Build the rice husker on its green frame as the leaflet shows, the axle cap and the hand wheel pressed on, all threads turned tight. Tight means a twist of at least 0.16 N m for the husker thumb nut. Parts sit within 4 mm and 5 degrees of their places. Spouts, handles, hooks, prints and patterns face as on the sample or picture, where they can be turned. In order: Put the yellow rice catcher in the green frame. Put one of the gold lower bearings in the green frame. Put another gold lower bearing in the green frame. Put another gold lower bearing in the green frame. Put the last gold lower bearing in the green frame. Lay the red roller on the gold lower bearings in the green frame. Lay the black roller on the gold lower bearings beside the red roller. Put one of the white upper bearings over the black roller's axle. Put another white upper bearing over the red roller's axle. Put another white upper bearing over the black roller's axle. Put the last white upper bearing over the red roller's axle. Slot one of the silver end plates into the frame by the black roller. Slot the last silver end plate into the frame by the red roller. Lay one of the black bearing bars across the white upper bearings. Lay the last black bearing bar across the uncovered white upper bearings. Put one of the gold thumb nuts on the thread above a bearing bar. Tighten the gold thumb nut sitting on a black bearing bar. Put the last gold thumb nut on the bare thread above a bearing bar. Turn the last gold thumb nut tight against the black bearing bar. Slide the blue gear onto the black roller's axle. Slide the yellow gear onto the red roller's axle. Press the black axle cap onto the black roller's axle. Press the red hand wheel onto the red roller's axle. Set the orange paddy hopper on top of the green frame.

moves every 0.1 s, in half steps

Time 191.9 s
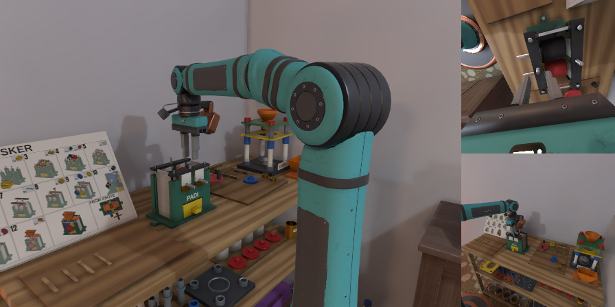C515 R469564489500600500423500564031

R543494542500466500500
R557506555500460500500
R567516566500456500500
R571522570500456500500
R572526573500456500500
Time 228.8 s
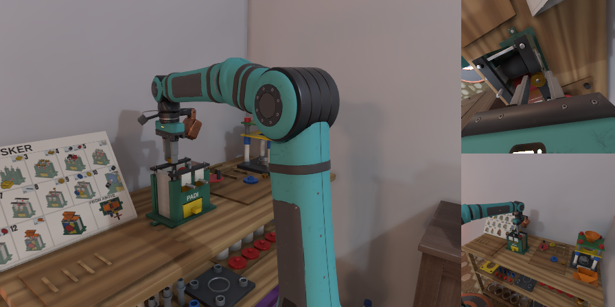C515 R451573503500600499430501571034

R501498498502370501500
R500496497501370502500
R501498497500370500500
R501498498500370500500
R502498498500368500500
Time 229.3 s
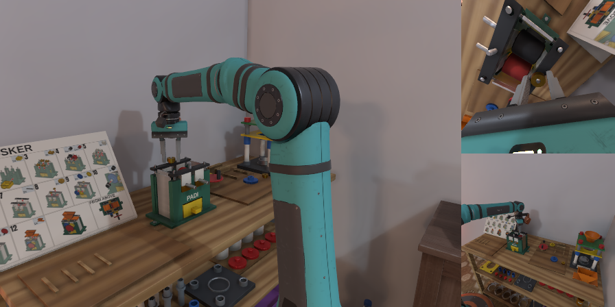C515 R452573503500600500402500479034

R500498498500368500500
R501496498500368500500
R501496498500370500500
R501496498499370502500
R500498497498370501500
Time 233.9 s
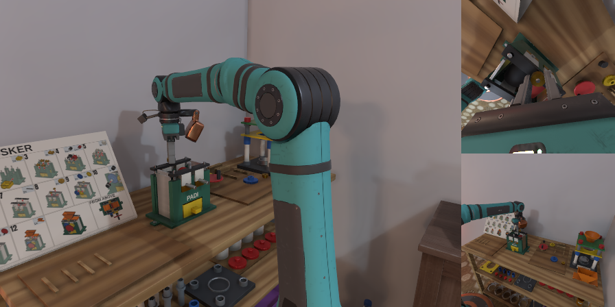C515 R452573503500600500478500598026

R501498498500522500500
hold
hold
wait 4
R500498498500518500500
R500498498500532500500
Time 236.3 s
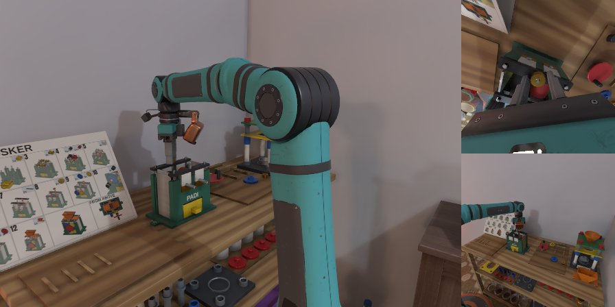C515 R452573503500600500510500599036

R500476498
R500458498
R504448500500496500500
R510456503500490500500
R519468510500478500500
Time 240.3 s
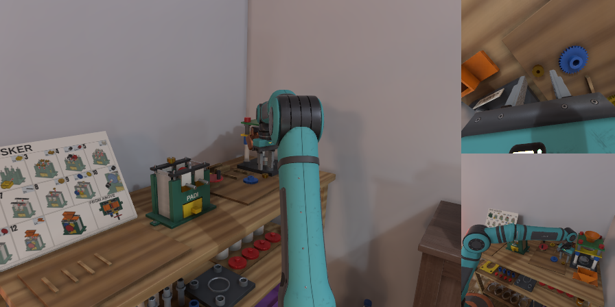C515 R539602576500600500416500445047

hold
R499496497500500500487
hold
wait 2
R502500497
R501508496
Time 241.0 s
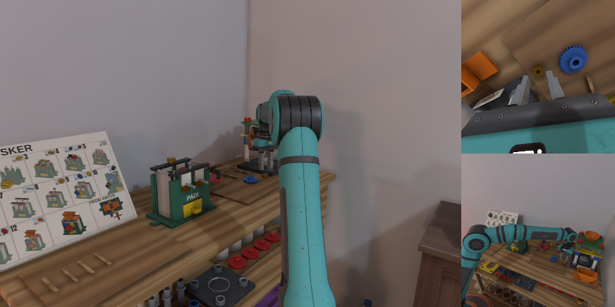C515 R538602576500600500416500445034

R501520496500502500500
R499530497
R499536497
R499536497
R499530497
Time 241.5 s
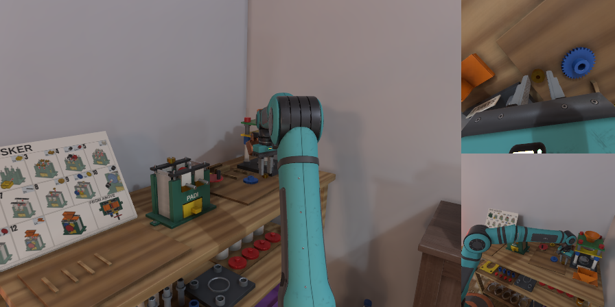C515 R538609576500600500416500446034

R499520497
hold
hold
R501496498502500501466
hold
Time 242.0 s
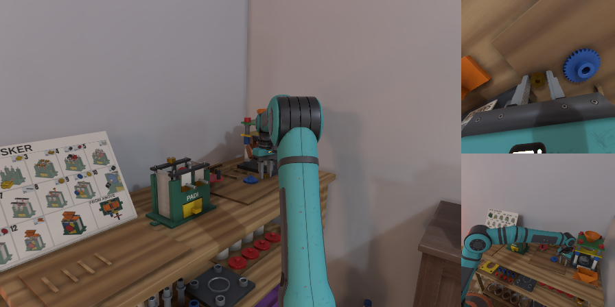C515 R538612576500600500416500446031

hold
hold
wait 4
R499480494
R496462488
R481446466500494500500
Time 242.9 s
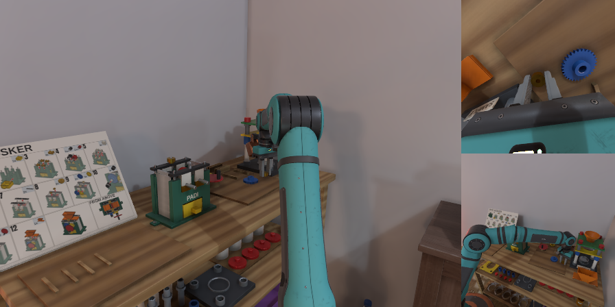C515 R538608575500600500416500446027

R467442443500488500500
R451442421500480500500
R444440408500476500500
R439436404500472500500
R439432403500470500500
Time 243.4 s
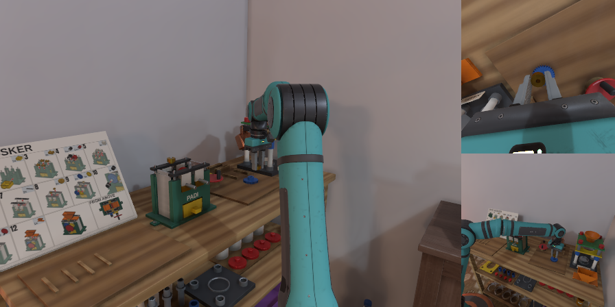C515 R527596557500600500426500433027

R438430407500468500500
R437426409499466501500
R434426413499464501500
R433424415498462501500
R429428416500460500500
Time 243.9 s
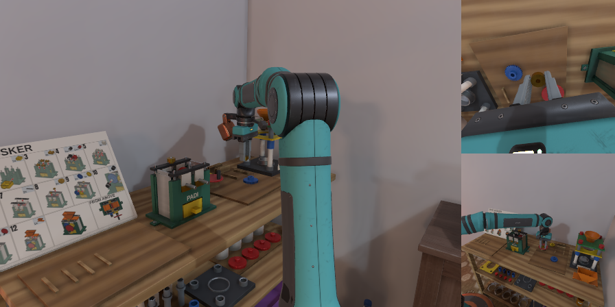C515 R513580538500600500447500415027

R426432415500458500500
R424438412500458500500
R421444412498460501500
R419452408498462501500
R418462408498464501500
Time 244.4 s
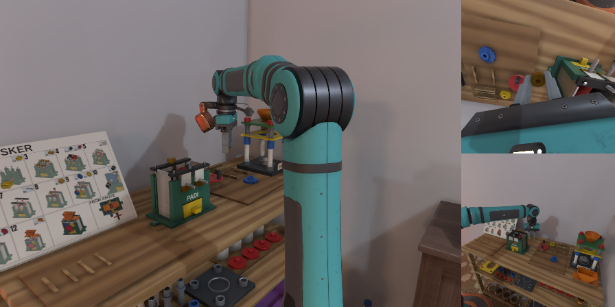C515 R495568519500600500476500403027

R417468405500466500500
R415472404500468502500
R415478402500472502500
R416484401498474502500
R424490407498476500500
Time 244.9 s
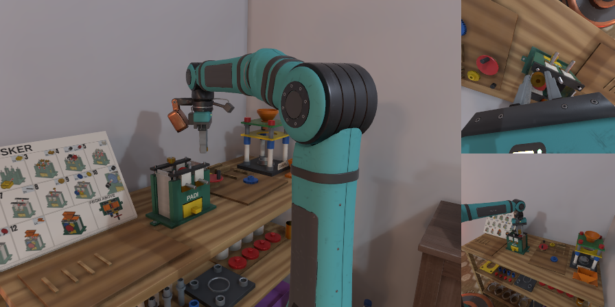C515 R477563498500600500499500400027

R434496418498480500500
R453508442500486500500
R471518465500492502500
R489518485
hold
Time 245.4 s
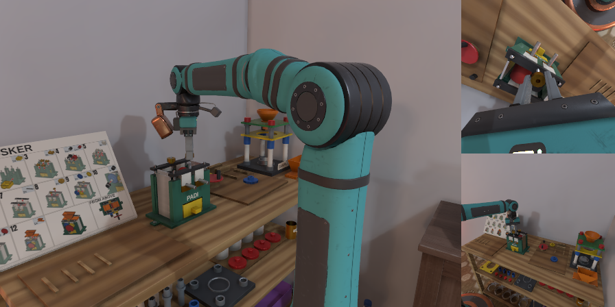C515 R468566488500600500508500400027

hold
R500498498
hold
R500500498
R502504498
R502510498
R502512498
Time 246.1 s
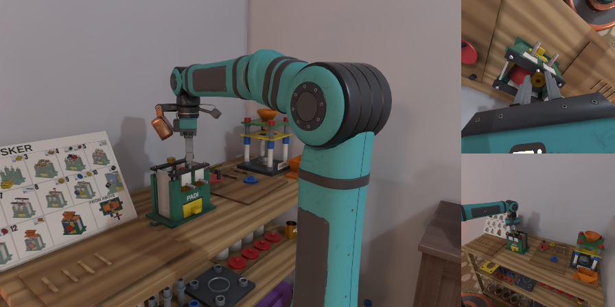C515 R469567488500600500508500400027

R500510498
R500508498
R500506498
hold
hold
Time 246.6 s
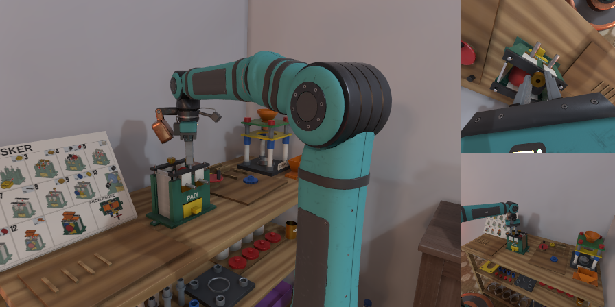C515 R468569488500600500508500400027

hold
R502504498
R502512498
R500516498
R500512498
R500506498
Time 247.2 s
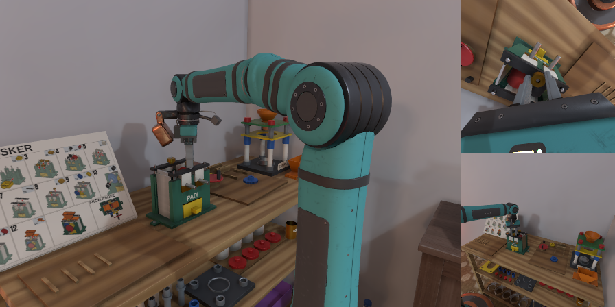C515 R469572488500600500508500400027

hold
hold
R500500498500522500500
R500500498500548500500
R500500498500584500500
R500500498500610500500
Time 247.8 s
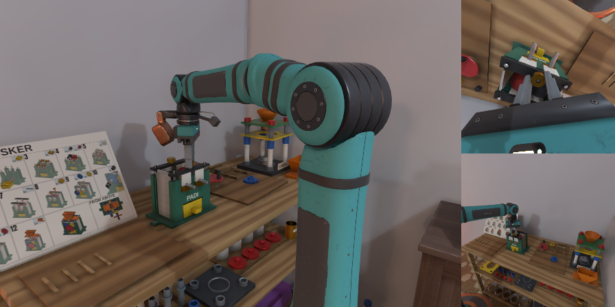C515 R469572488500600500484500401027

R500500498500626500500
R501500497500632500500
R501500497500632500500
R500500497500632500500
R500500497500632500500
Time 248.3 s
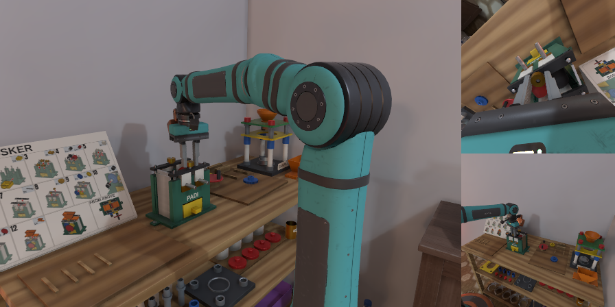C515 R469572488500600500409500459027

R501500498500632500500
R500500498500632500500
R500500498500632500500
R500498498500632500500
R501498497500632500500
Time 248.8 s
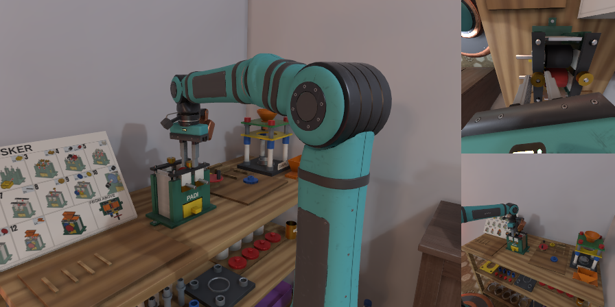C515 R469572488500600500416500555027

R501498497500632500500
R500498497500632500500
R499498497500630500500
R501498498500630500500
R500498498500630500500
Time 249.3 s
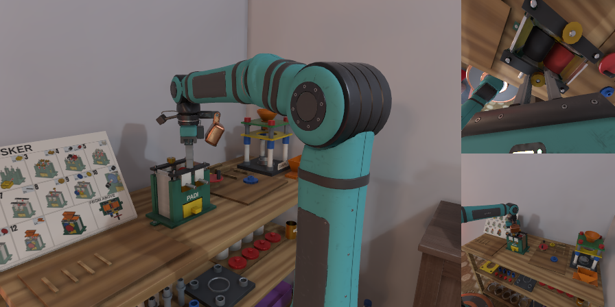C515 R468572488500600500502500600027

R500498498500628500500
R500498498500608500500
R501498497500584500500
R501498497500548500500
R500498497500522500500
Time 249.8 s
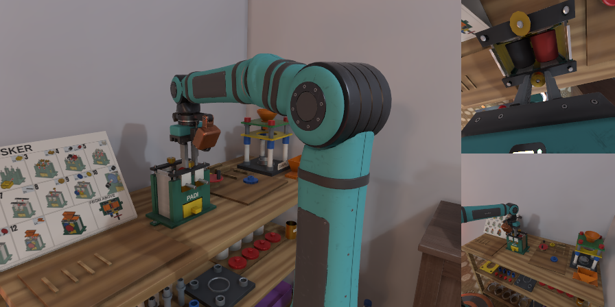C515 R469572488500600500570500571027

hold
hold
hold
R500498497500500500510
R500498497500500500507
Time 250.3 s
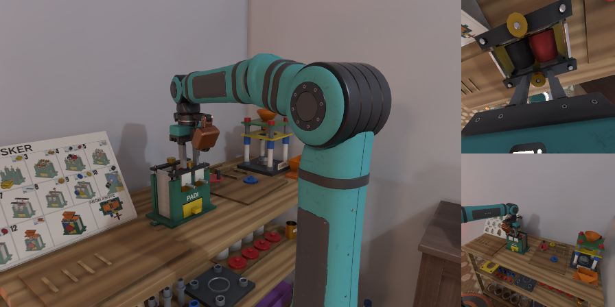C515 R468572488500600500572500570036

hold
hold
R501498499500488500500
R501498499500466500500
R501498499500434500500
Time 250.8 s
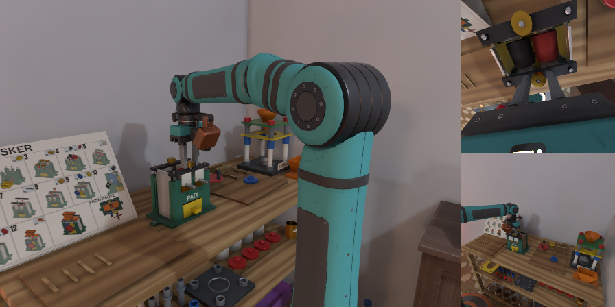C515 R468572488500600500563500578034

R500496497500402500500
R500496497500378500500
R501498497500368500500
R501498498500366500500
R502498498500366500500
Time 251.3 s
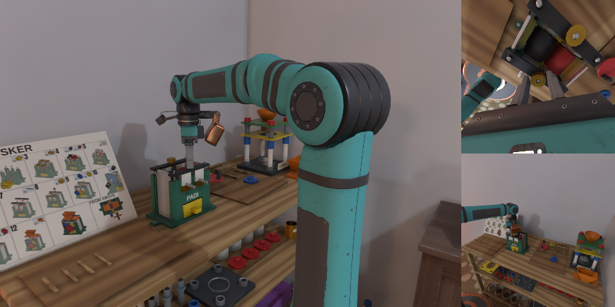C515 R468572488500600499475501597034

R500498498500366500500
R501498498502366501500
R501498498502366501500
R501496499501366501500
R501498497500368500500
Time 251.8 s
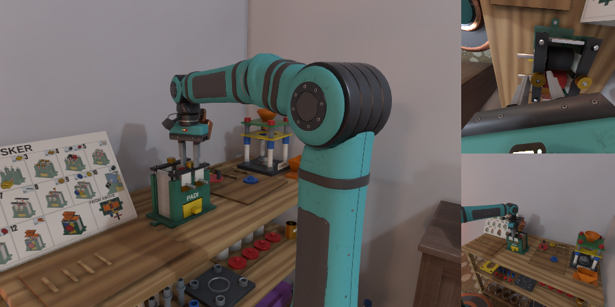C515 R468572488500600500404500529034

R499498498500368500500
R502498498500366500500
R502496498500366500500
R502498498500366500500
R501498498500366500500
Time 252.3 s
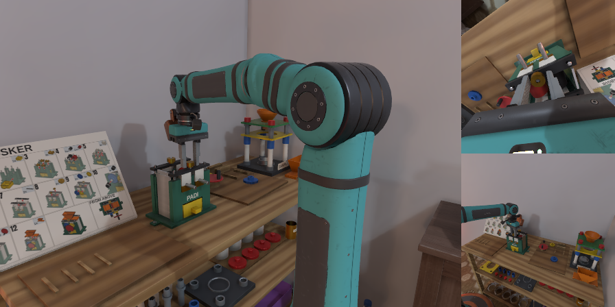C515 R468572488500600500426501433034

R501498498499366502500
R500498497499366501500
R501498497500368500500
R499498498500368500500
R500496498500366500500
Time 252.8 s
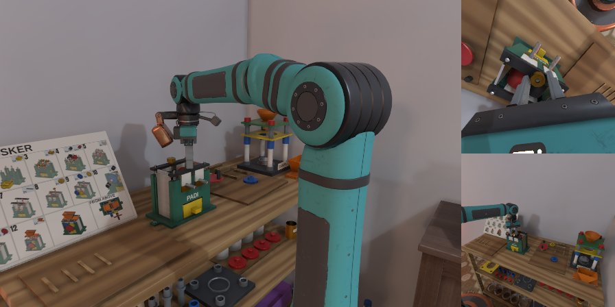C515 R468572488500600500519500402034

R500496498500366500500
R502498499500366500500
R501498498500366500500
R501498498500366500500
R500498497500366500500
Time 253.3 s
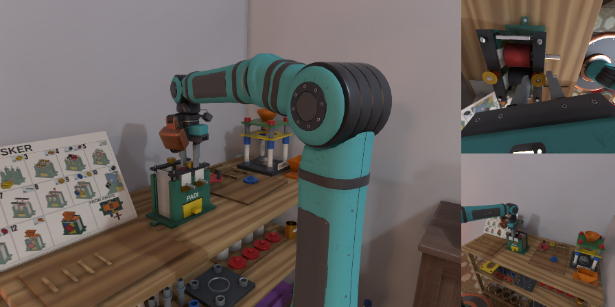C515 R468572488500600500594500466034

R501498497500380500500
R501498498500402498500
R500498500500434498500
R500498498500464500500
hold
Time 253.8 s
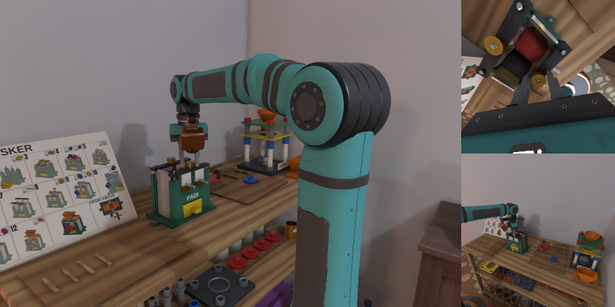C515 R468572488500600500597500525034

hold
R500498498500502500466
hold
hold
hold
R500498498500512500500
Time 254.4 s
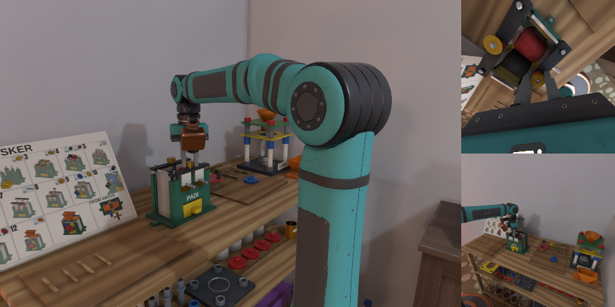C515 R469572488500600500597500524026

R500498498500534500500
R500498498500566500500
R500498498500598500500
R500498498500620500500
R500498498500632500500
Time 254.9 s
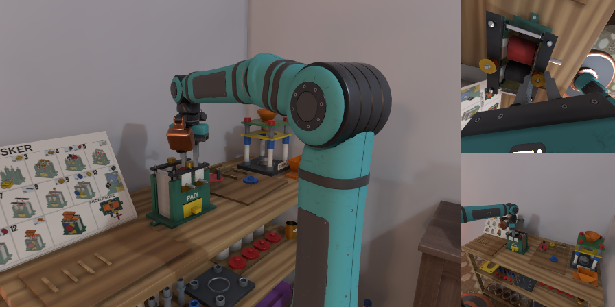C515 R468572488500600500596500472026

R499498498500634500500
R501498497500634500500
R502498499500634500500
R501498498500634500500
R501498498500634500500
